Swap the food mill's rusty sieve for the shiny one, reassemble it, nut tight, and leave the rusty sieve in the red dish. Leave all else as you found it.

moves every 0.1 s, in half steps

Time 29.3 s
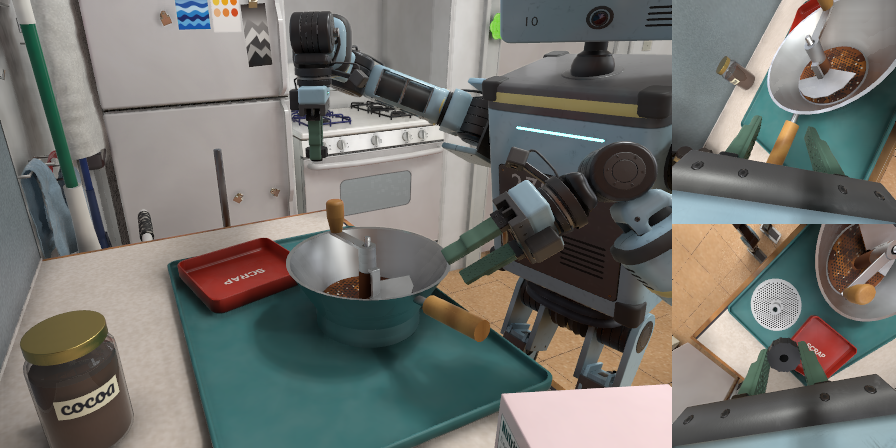C522 R492554468500600500494500400039e512519539 L539570381418557502549570551060e634592353

R468498592500558500500 L472474553524474500500
R468500592500558500500e519510570 L472476553524474500500
R466500593500560500500e522508567 L470478554526474499500
R468502588500560500500 L468480555526474499500e435480535
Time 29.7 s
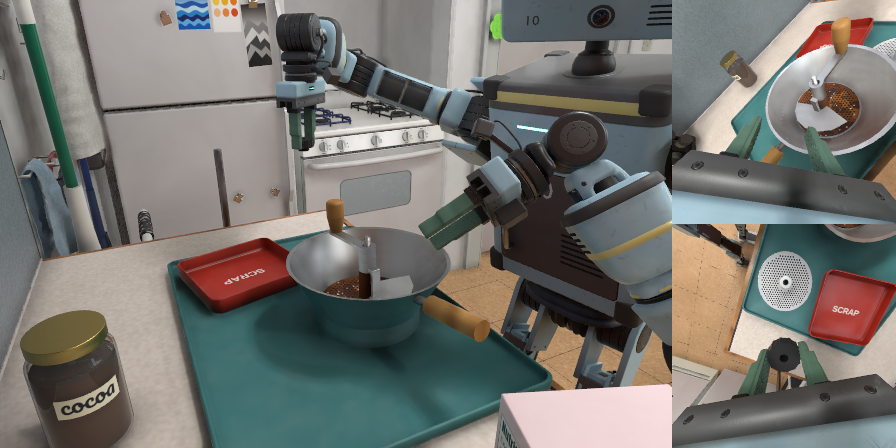C522 R485553488500600500451500413039e516522555 L533564393418557496537559572060e617591362

R470512582500558500500 L469484556527474501500e445466519
R473518574500558500500 L471482556525474502500e449456515
R478530563500558500500 L471486556525476502500e452456516
R482544548500558500500 L469488556526476503500e454456519
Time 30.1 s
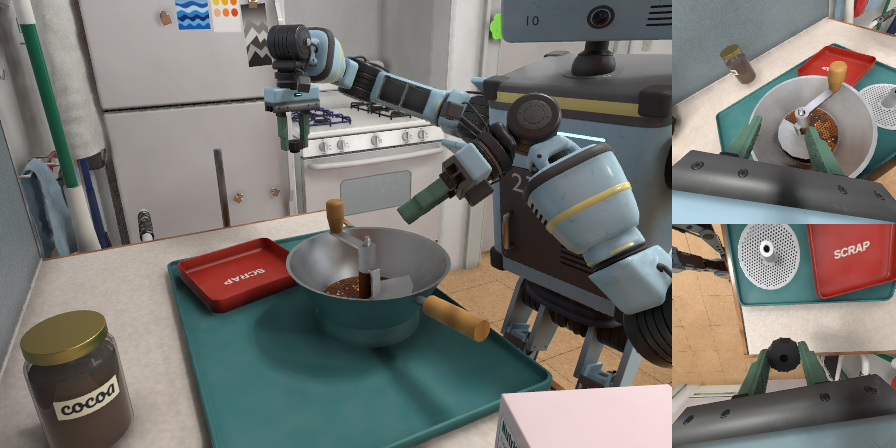C522 R479559506500600500415500448039e519527565 L525560406418557490518541589060e605582366

R486558535500558500500 L469492556526474503500e455456523
R490572522498558501500 L471492556526474503500e457456526
R493584514498560501500 L470496558526474503500e458456528
R496590506500558500500 L470498558526476503500e460456532
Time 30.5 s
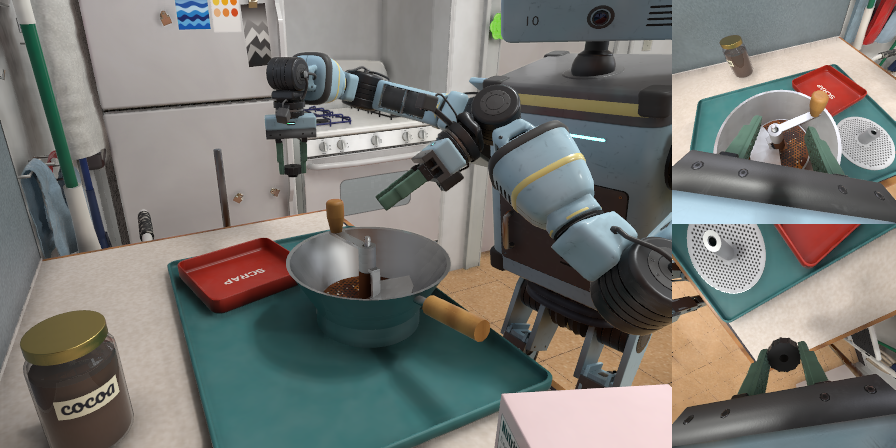C522 R477574511500600500401500484039e521533571 L519559417419557486500525597060e596573371

R499594498499558498500 L470498558526476503500e461456536
R499596498498558501500 L471498556526476503500e463456539
R499592498498556501500 L472500555523476502500e468456539
R500572500498544501500 L477500546519480502500e475460531
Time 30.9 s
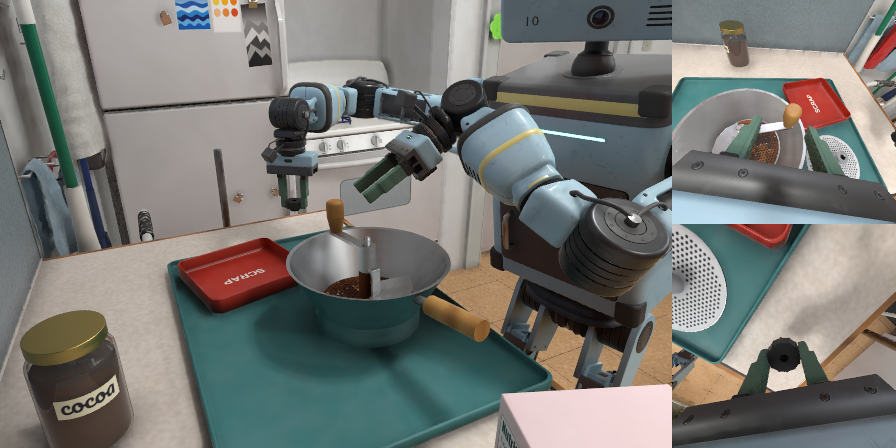C522 R477596511500600500405500532039e521539573 L511559430420557480480505598060e587563379

R500548500498530501500 L483498530514486502500e485468520
R502526499500516500500 L492500512e493484508
Le498494501
R499500498500500500500
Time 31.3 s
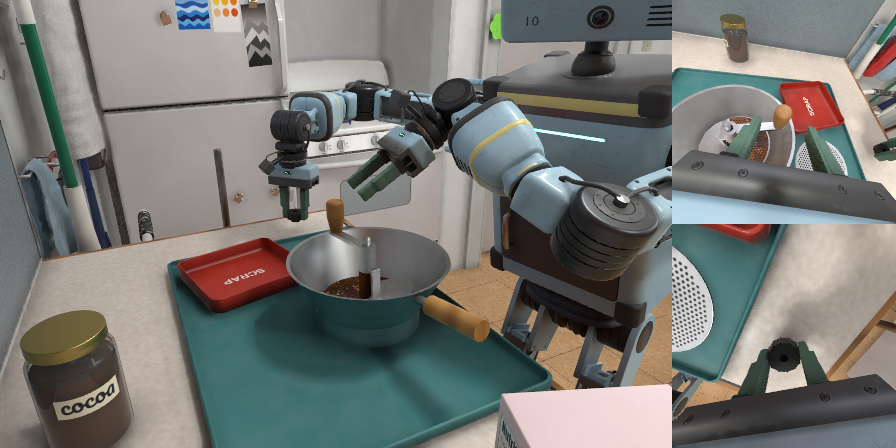C522 R477601511500600500409500541039e521540573 L509559433421558479475500597060e585558382

hold
R500500500 L498502501500500500491
R500512500 L490510498e502492495
R500524500 L480518494e504484489
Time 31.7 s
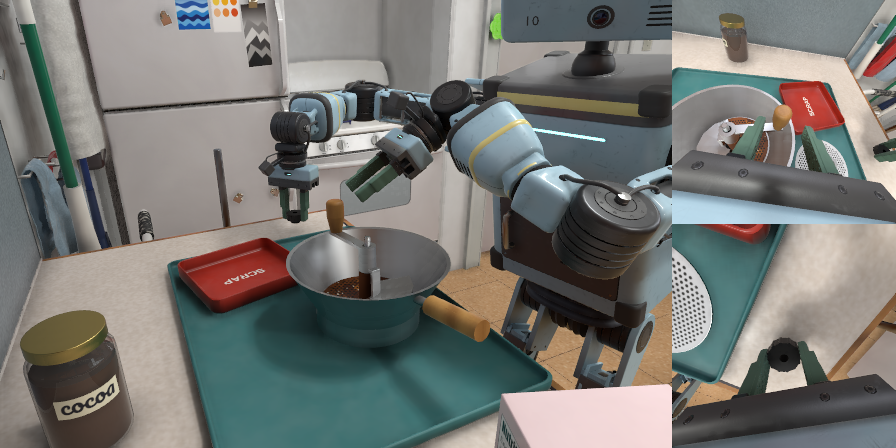C522 R477603511500600500409500541039e521541573 L508560433421557479475500597051e585558382

R500530500 L469524490e503492492
R500528500 L466528489e502506499
R499522498 L467528491e499512503
R500516500 L471522494
